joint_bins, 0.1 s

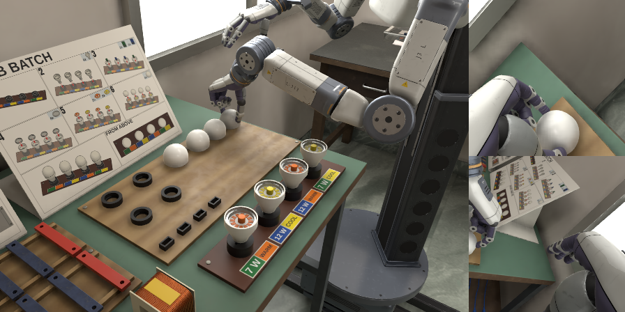R joints 10 30 -32 133 15 -67 22, 464 -83 988, 30 16 -94, 83 44 34, 96, tips 15 -12 123, 21 106 124, 4 106 125, -13 107 122, -28 104 102. L joints 17 22 -29 104 38 -71 -15, 505 96 862, 0 0 -100, -67 74 0, 30, tips 15 -15 124, 15 -76 125, 7 -44 72, -9 -40 64, -21 -39 58. Torso joints 781. Base. Camera 489 1061 1358, 0 -84 -55, -100 -1 1

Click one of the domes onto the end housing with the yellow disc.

128 128 128 128 128 128 128 255 128 128 128 128 128 128 128 128 128 128 128 128 128 128 128 129 129 129 131 129 124 130 37 128 127 127 128 129 128 128 128 127 128 128 127 128 128 127 128 128 128 128
